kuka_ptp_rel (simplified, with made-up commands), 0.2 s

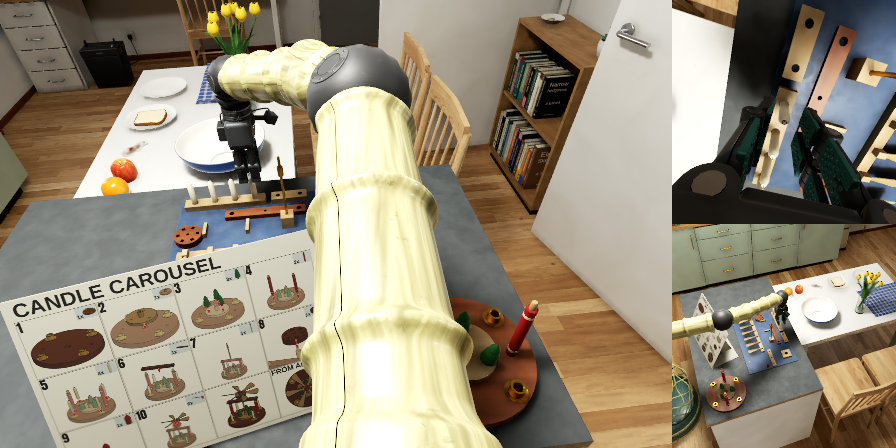R joints 98 8 54 47 121 71 -60, 994 -50 106, 0 0 -100, -100 -2 0, 30. Torso joints 742. Base. Camera 158 -214 698, 73 -3 -69, -8 -100 -4

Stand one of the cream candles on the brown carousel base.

PTP_REL {A1 -1.41, A2 -0.30, A3 -0.12, A4 -0.62, A5 -0.48, A6 -1.00, A7 -0.06}
